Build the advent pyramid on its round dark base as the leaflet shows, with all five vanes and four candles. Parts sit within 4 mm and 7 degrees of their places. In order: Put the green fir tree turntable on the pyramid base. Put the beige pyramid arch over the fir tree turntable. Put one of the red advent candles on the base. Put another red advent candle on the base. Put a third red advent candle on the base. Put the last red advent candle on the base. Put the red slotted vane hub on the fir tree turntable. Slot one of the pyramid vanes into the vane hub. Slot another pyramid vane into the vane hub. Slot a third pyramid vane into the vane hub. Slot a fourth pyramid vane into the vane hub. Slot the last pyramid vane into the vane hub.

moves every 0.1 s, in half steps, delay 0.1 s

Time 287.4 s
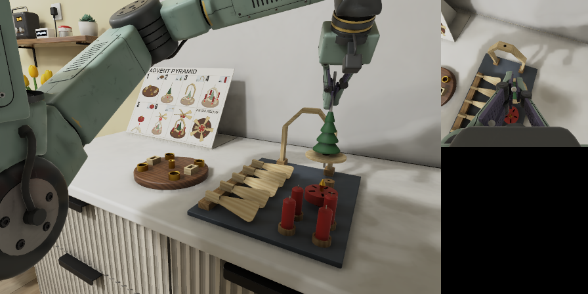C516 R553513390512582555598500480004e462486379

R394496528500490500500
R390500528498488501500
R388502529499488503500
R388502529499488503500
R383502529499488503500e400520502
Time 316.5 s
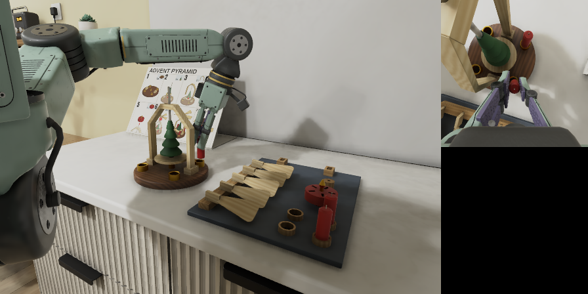C516 R486545416467594507522501598018e420496384

hold
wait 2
R500502500
R500506500
R500512500
R500518500
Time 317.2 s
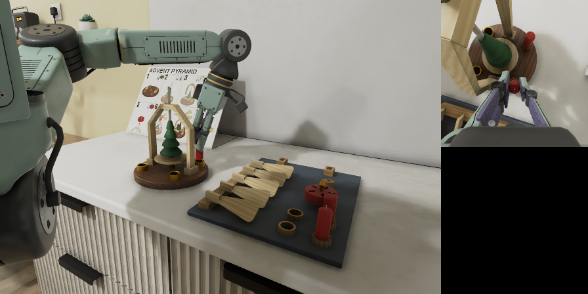C516 R485546415466594507522501598018e420496384

R500522500
R500522500
R500514500
hold
R500504500
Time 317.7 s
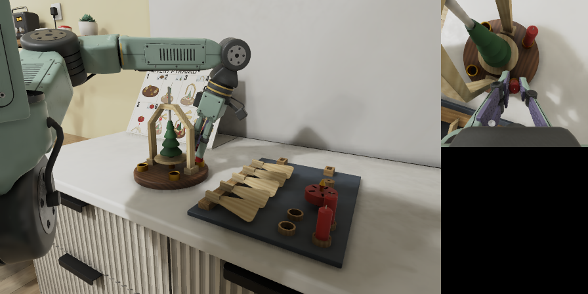C516 R485550415466594507522500598018e420498385

hold
R500504500500500500512
hold
hold
hold
hold
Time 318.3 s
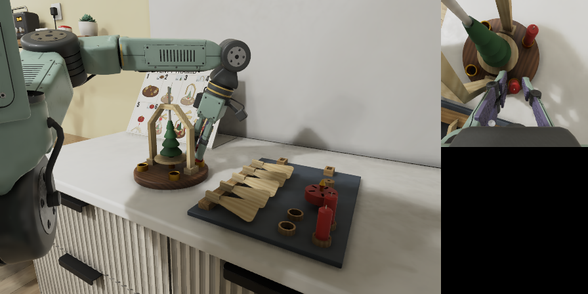C516 R485551415466594507522500598030e420498385

hold
R502492499
R503482498
R508464498
R513452495500504500500
R523452484500512500500
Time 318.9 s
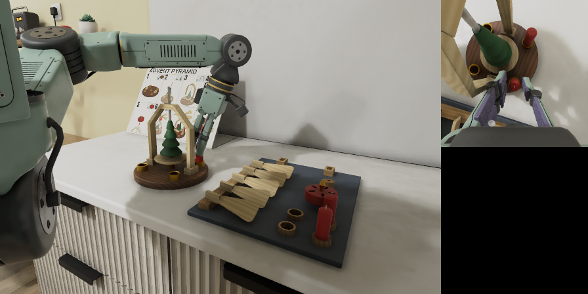C516 R487546415467594507522500597030e421495384

R533460470500522500500
R550474451501540502500
R562488435504554502500
R569500427504560502500
R574504419503566501500
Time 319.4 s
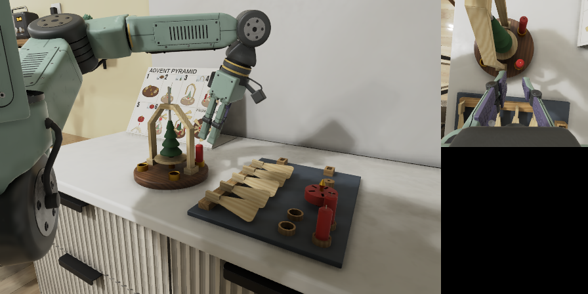C516 R499538403470593520553499585030e429491384

R572504420503566501500
R574504419503566501500
R573504417503566501500
R572504420503566501500
R573504417503568501500
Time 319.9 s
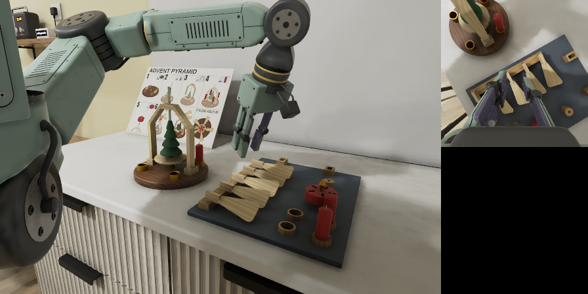C516 R518539381487592537592498538030e442491385

R575504418503566501500
R574504416503566501500
R574504419503566501500
R568504425500562500500
R561504433500554500500
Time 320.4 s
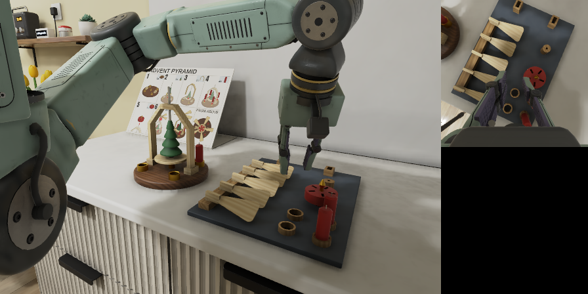C516 R538540360510591541598500478030e458492384

R545502449502540499500
R527502471502524499500
R513500486500512500500
hold
hold
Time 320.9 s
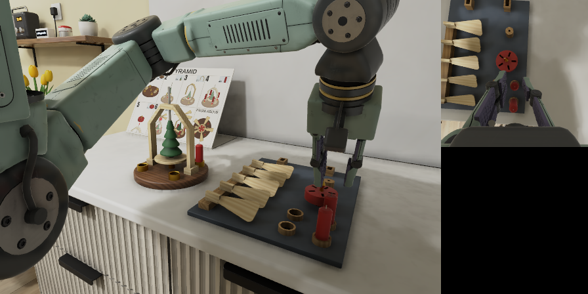C516 R547541350520590538588500453030e464493383

hold
hold
R498526501500500500506
R497552499e504526511
R500558500
R500546500
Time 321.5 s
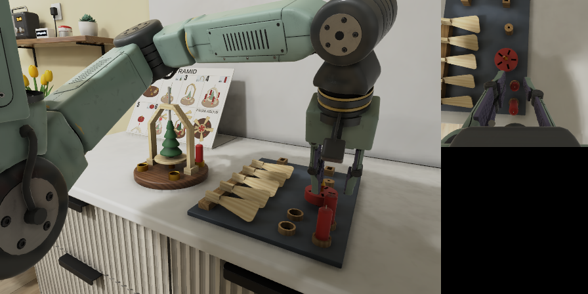C516 R546548350520590538588500453036e465497385

R499526498
R500508500501500497500
R500500500
R500498500500500500500
R500500500498500501464
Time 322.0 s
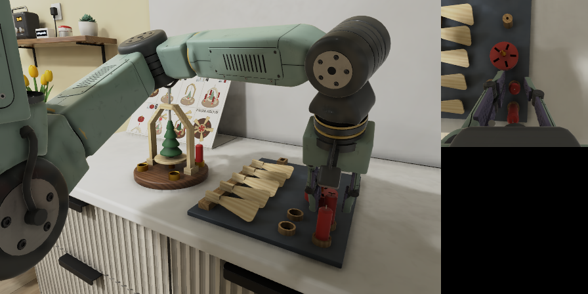C516 R546552350521590538588499453036e465498385

hold
R500500500500500500500
hold
hold
hold
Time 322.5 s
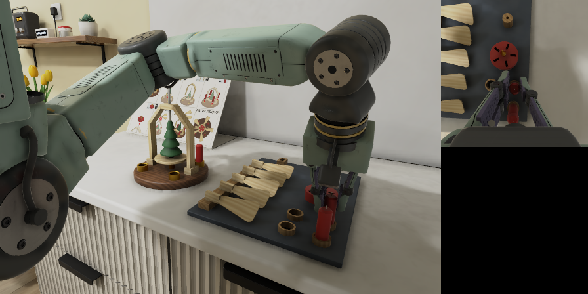C516 R546552350520590538588500453019e465498385

R500498500
R500492500
R500480500
R498464501
R493450504
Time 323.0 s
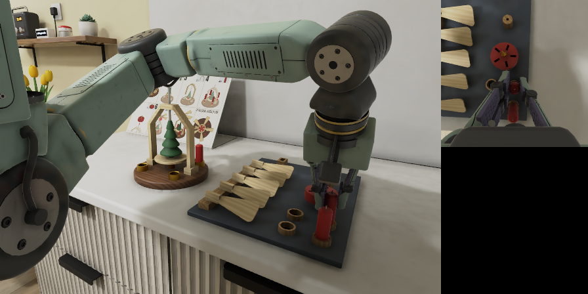C516 R546549350520590538588500453018e464496385

R476450514
R455460526
R430478539
R410492549
R400502554e387536520
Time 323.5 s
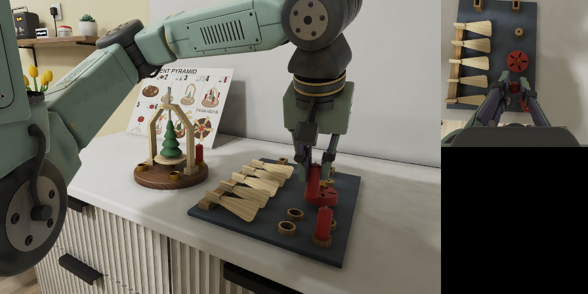C516 R535539356521590538588499453018e446496387

R400504554e383544513
R398504555
R396504556e361522478
R396504556e360520464
R396504556e361522450
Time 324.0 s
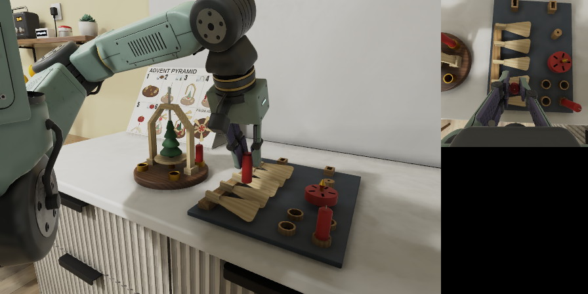C516 R510540370521590538588499453018e419504387

R395504557e366528438
R396502556
R397502554501498502500e394548434
R400504554e399532419
R398502555e411534417
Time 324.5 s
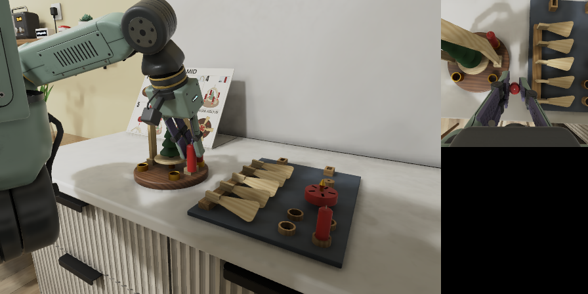C516 R480541386521590538589499453018e379516367

R400502554
R405506556
R416508555
R437512552
R463514544
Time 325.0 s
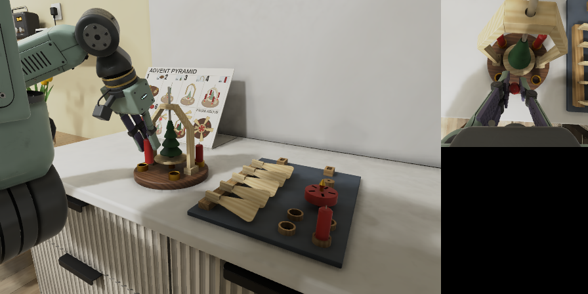C516 R455542401521590538589499454018e365529351

R485514534
R496510521
R500504509
hold
hold
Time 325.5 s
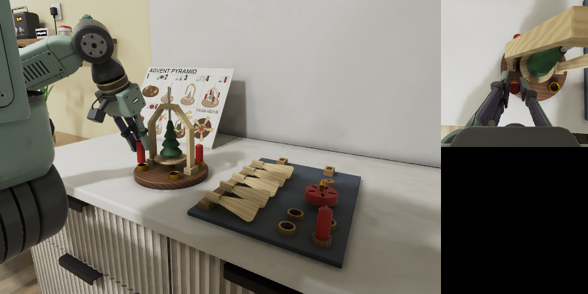C516 R452545407520590539589500454018e365531352

R503502501
R503504501
R500512500
R500520500
R500524500
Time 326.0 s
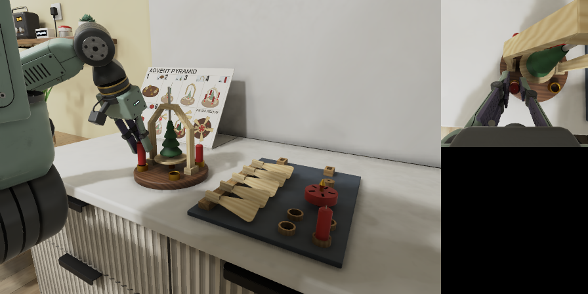C516 R452547407520590539589500454018e365533351

R500524500
R500514500
R500504500
hold
hold
R500504500498500501512
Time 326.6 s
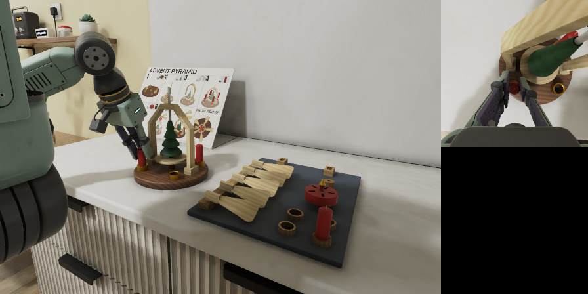C516 R452550407520590539589500454018e365534351

hold
hold
hold
hold
hold
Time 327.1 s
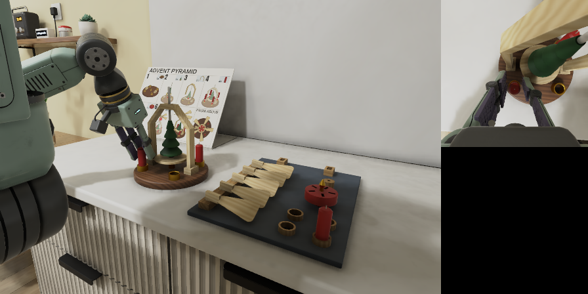C516 R452551407520590538589500454030e365534351

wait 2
R498492497
R497480495
R497462490
R500452484
R515452473500496500500
R534460462500492500500
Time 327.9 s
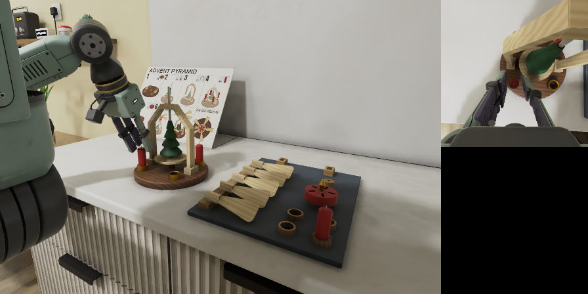C516 R452542404520590539589500454030e365528351

R561478449500490500500
R582492438500486500500
R594500431499484498500
R597502431499484498500
R597504429500484500500
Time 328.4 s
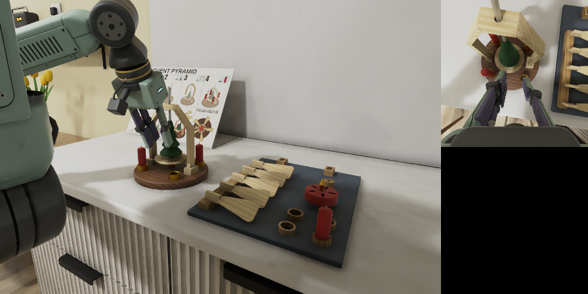C516 R471538389515590541594500466030e378509363

R597504429500484500500
R597504431499484498500e618420550
R598504430499482498500e641444563
R600504429499482498500e659470566
R598504430499484498500e666488558
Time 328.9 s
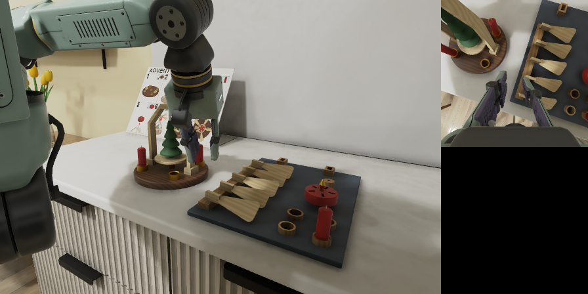C516 R497539370508590543598501481030e413490379

R596502430499484498500e666488537
R597502429499484498500e665486515
R597504429499484498500e659490497
R596504430500484500500e652498485
R591502433500486500500e637496470
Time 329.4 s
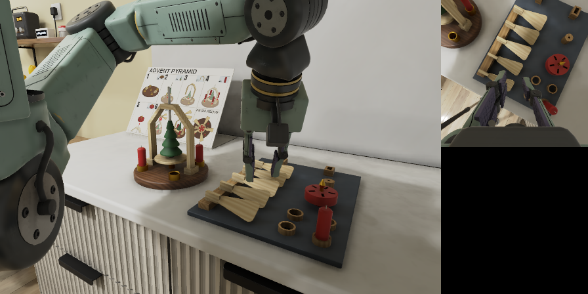C516 R520540353502590543600500495030e448487383

R581502440499488498500e608492464
R560502457499490498500
R538502474499494498500
R516502488
R505500497
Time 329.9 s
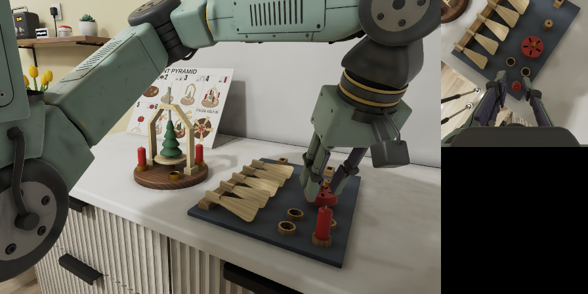C516 R539541339496590543600501507030e475485374

hold
hold
R500526500502500499506
R498550501
R498556501
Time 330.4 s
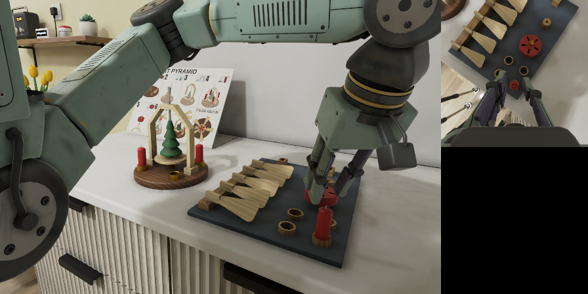C516 R539544339497590544600500507031e476487375

R500546500
R500526500
R500508500
hold
hold
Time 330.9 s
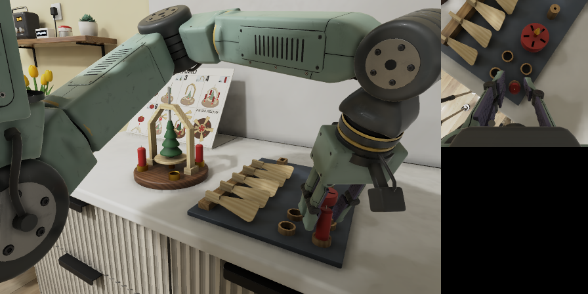C516 R539552339497590544600500507036e477489376

R500500500500500500464
hold
hold
hold
hold
hold
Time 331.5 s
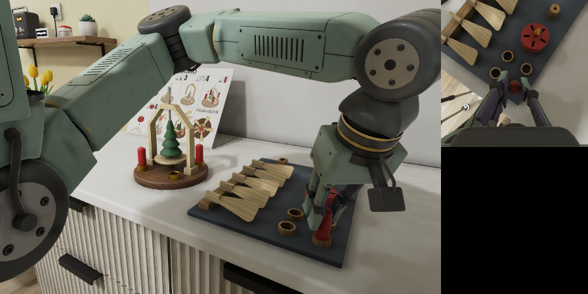C516 R539552339497590544600500507019e477489376

hold
hold
R500496500
R500486500
R500472500
